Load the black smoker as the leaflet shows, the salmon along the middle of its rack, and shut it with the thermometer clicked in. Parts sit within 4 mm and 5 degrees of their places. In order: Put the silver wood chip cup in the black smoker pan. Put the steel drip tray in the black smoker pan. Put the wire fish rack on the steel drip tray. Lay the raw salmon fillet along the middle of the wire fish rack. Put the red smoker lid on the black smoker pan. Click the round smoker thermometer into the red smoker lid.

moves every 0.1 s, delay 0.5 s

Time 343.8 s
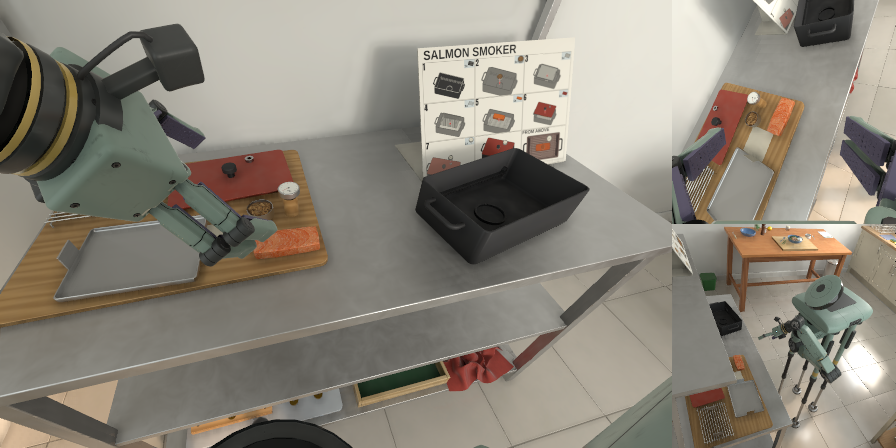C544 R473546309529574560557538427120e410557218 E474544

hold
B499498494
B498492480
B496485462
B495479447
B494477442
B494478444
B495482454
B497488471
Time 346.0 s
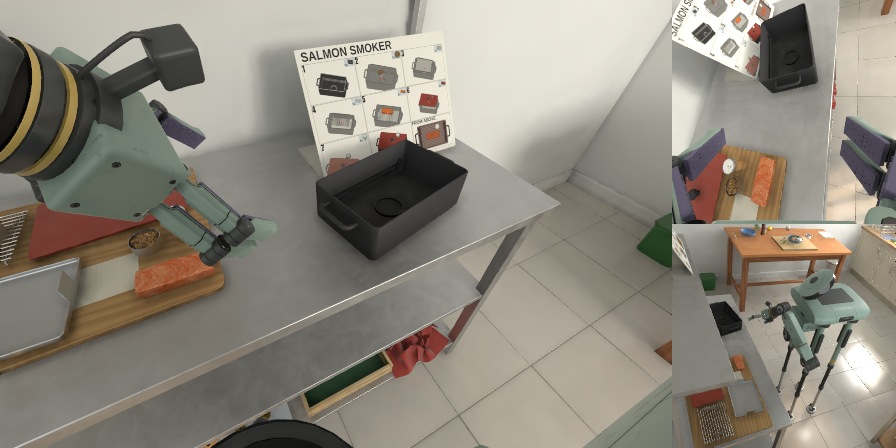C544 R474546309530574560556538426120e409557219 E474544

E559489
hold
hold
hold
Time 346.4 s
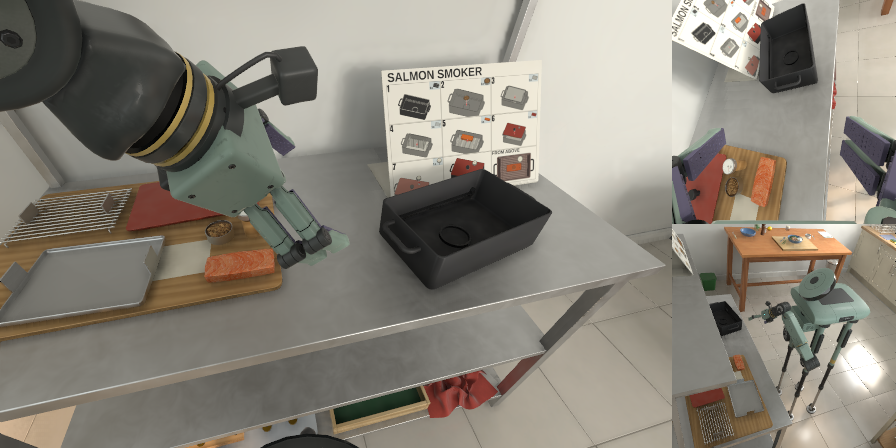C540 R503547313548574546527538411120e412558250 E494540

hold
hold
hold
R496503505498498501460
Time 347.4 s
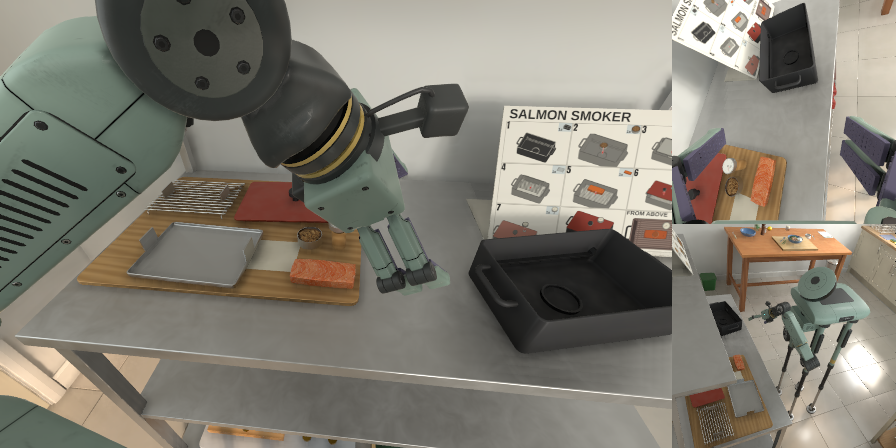C538 R519549312556575535510536407119e418559267 E506538

R469524543492491504500
R469524543493491503500
R469524543493492504500
R469524544493491504500
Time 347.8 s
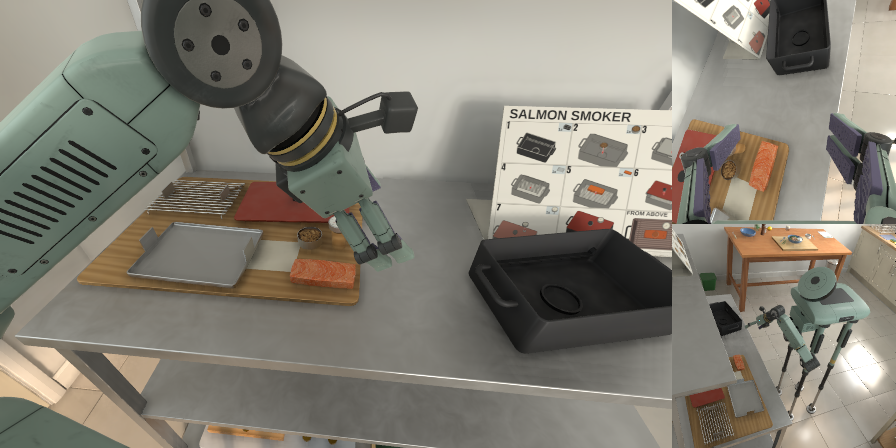C538 R510556325549581533518527405087e418561268 E506538

R471524543493491504500
R472527543493491504500
R475531542493491504500
R483532536493492504500
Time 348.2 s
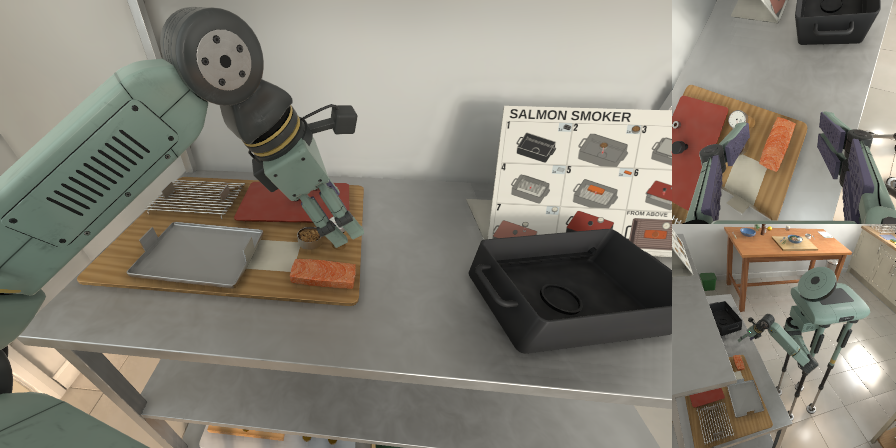C538 R497566342542586528528517406078e419563272 E506538

R490531529493492504500
R495524519495493503500
R498516511496494503500
R499507505
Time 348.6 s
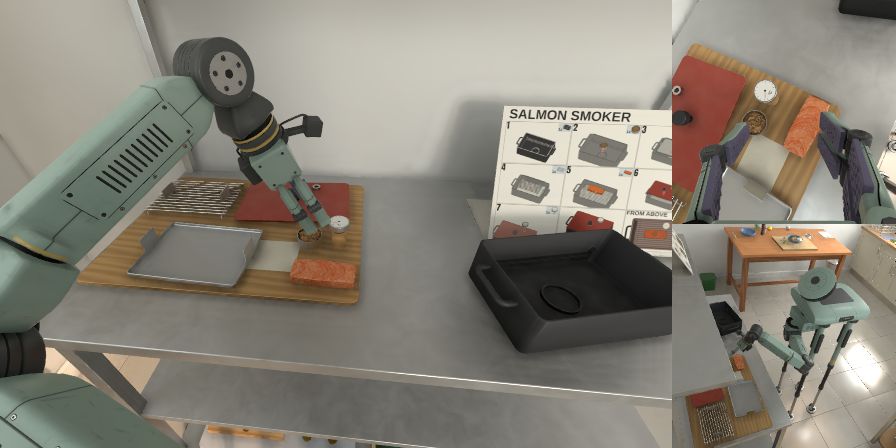C538 R485577360535591522539507408078e422563280 E506538

hold
R500500500
hold
R501501500
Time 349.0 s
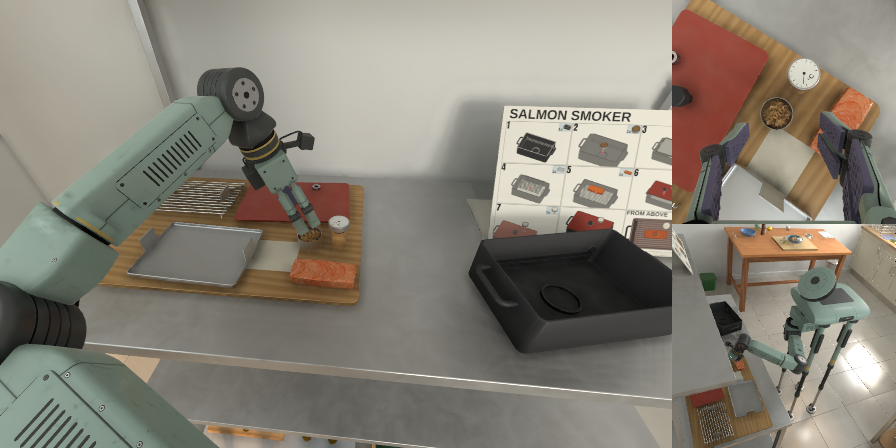C538 R481589371529594516548500412078e425563287 E506538

R501505502
R502511504
R505519505
R507525506
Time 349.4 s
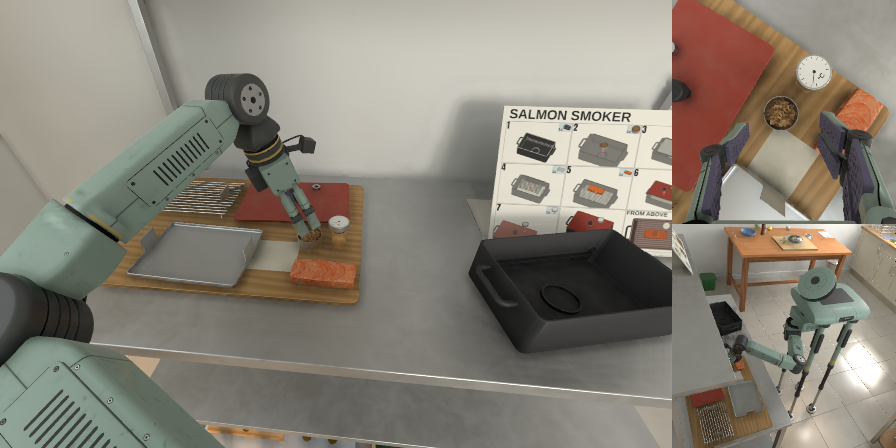C538 R481590372527595516549500413078e425563287 E506538

R506524505
R505519504
R504515502
R504511501
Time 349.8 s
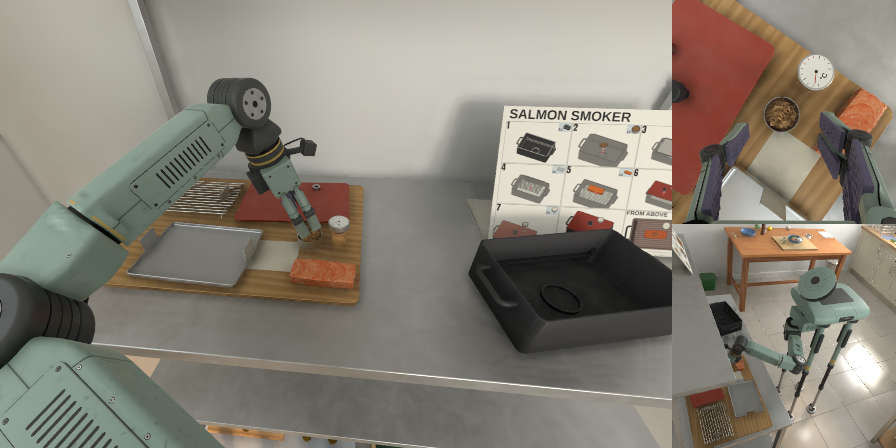C538 R481593373528595516549500413078e425565288 E506538

R502506501
hold
hold
R500500500500500500468
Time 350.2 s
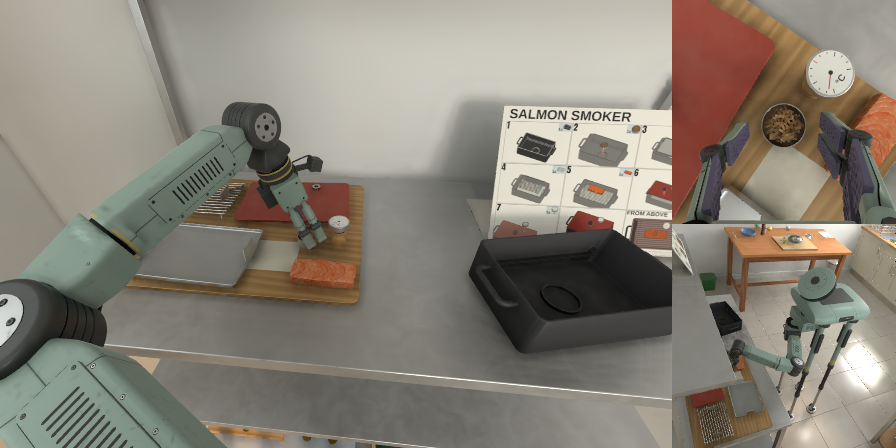C538 R484602375527595516549500413078e425569289 E506538

hold
hold
hold
hold
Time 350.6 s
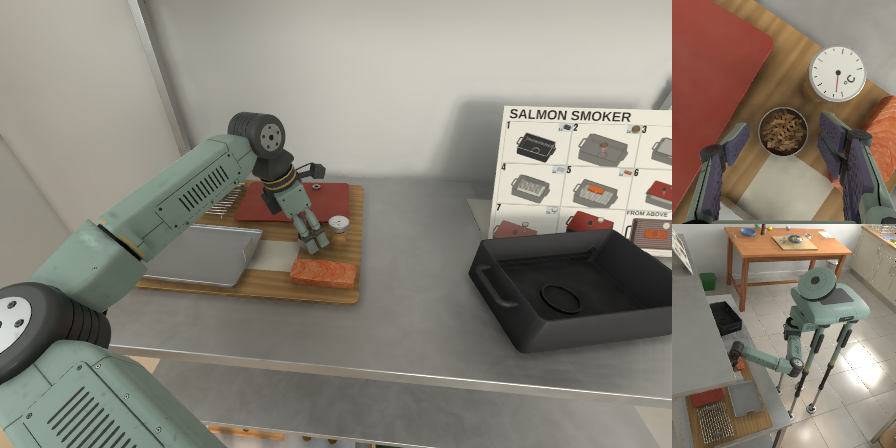C538 R485604375528595516549500413078e425570289 E506538

hold
hold
hold
hold
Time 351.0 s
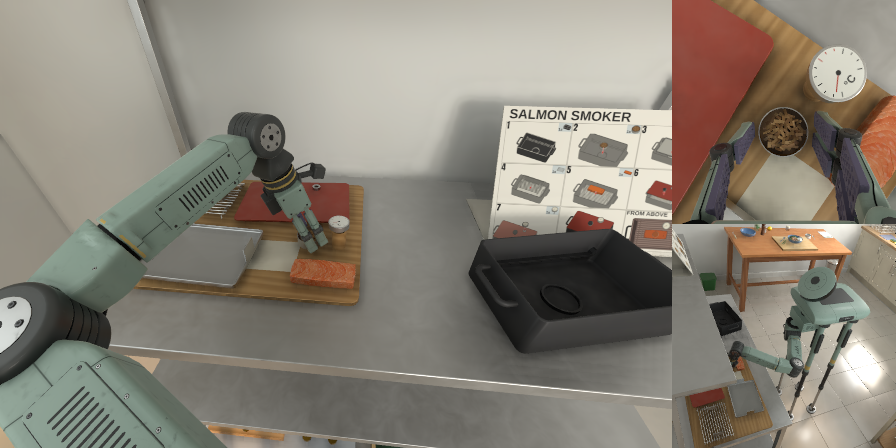C538 R485604375528595516549500413058e425570289 E506538

hold
R500494500
R500486500
R500473500
R500463500
R502454499
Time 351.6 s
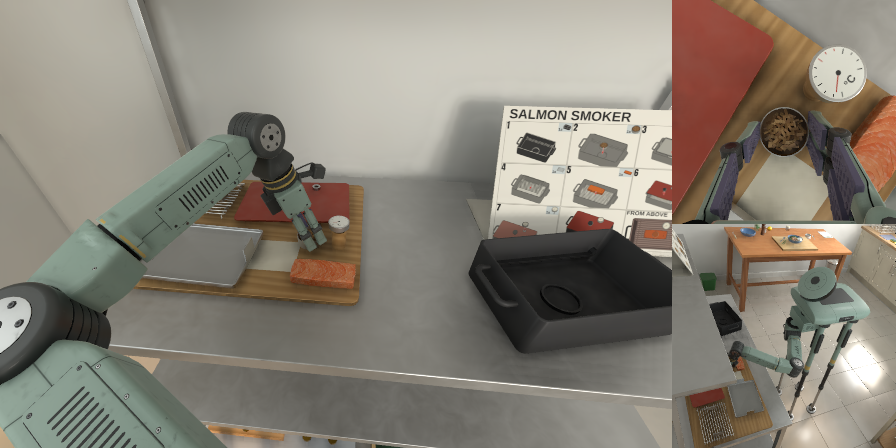C538 R485604375528595516549500413053e425570289 E506538

R505449499
R515456495500499500500
R528467491500498500500
R542482487500497500500
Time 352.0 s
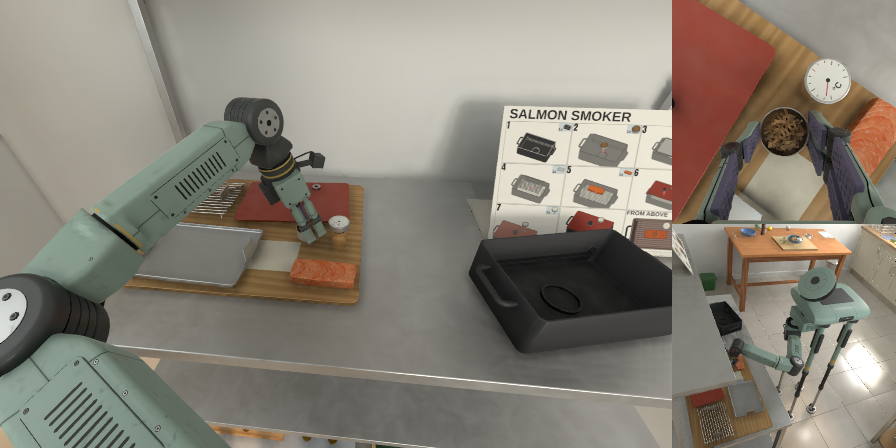C538 R484594375527595516549500413053e426565290 E506538

R549493484500497500500
R553499483500497500500
R554500482
R555500482500498499500
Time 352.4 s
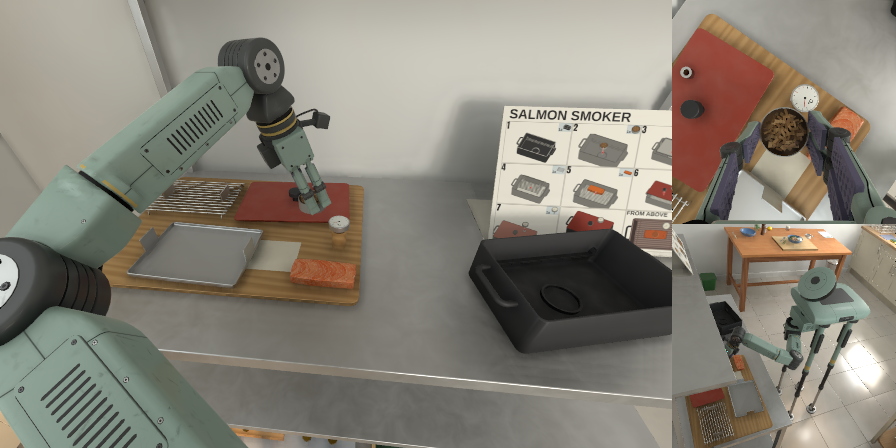C538 R491576373527595516551500414053e431554292 E506538

R554500483500497499500e519498521
R553500483500497499500e522499523
R555500482500497499500e526502527
R554500482500497500500e530500527
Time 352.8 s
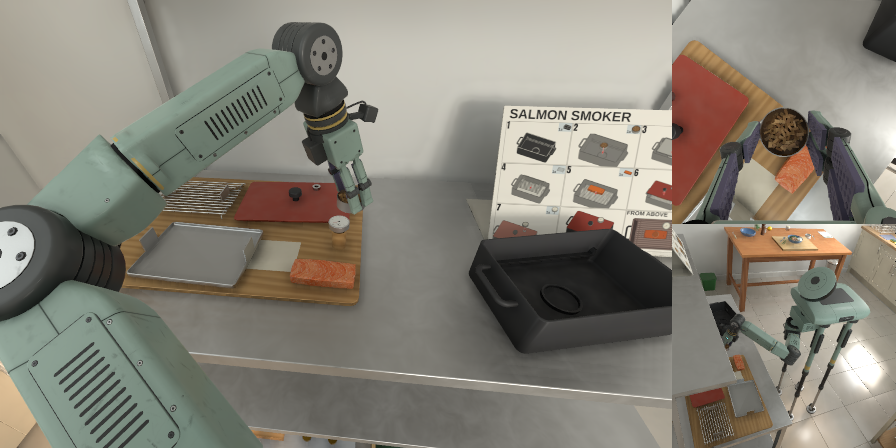C538 R512575366526595517554501416053e436549297 E506538

R554499483500498500500e533498526
R554500483500498500500e536502527
R553500482500497499500e538499524
R553500482500497499500e539494519
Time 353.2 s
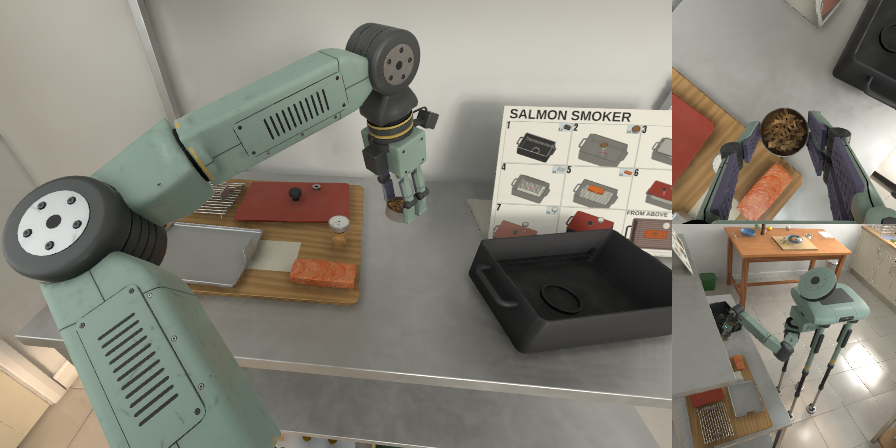C538 R535575359526595519558500418053e445547306 E506538

R554499482e545499521
R554499483500498500500e547500519
R553500483500497499500e548496514
R552501483501497499500e550501513
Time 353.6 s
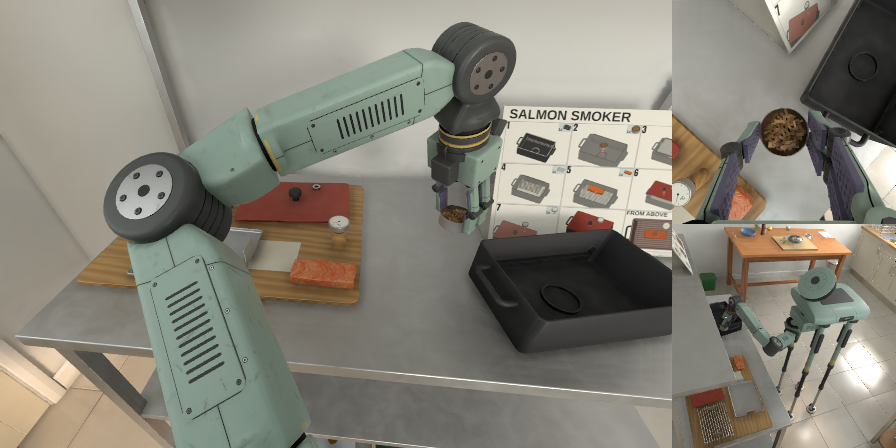C538 R557575352525595519561500421053e461547317 E506538

R551502483501497499500e551504511
R546504486500497500500e545500506
R540504487500497500500
R528503490
